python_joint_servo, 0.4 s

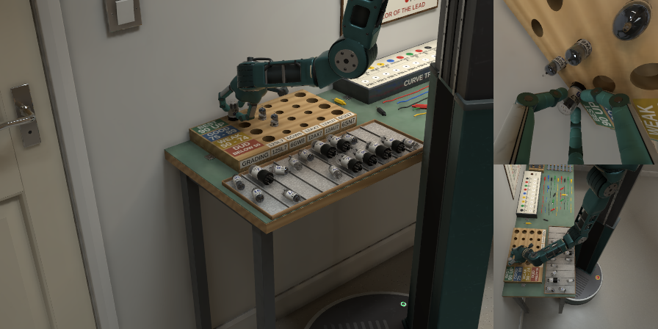R joints 30 5 73 -67 -65 -52, 385 -332 71, 31 -52 -80, 56 78 -28, 27, tips 0 -24 152, 16 9 150, -21 12 152. Torso joints 824. Base. Camera 450 1356 859, -4 -87 -49, -100 8 -4
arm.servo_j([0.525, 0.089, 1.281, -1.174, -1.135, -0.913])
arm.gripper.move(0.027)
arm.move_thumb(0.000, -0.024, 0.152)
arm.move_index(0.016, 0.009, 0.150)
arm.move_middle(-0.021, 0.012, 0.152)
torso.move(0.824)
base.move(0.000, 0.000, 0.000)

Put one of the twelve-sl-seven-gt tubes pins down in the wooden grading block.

arm.servo_j([0.525, 0.089, 1.281, -1.174, -1.135, -0.914])
arm.gripper.move(0.033)
arm.move_thumb(0.000, -0.027, 0.152)
arm.move_index(0.019, 0.011, 0.150)
arm.move_middle(-0.024, 0.013, 0.153)
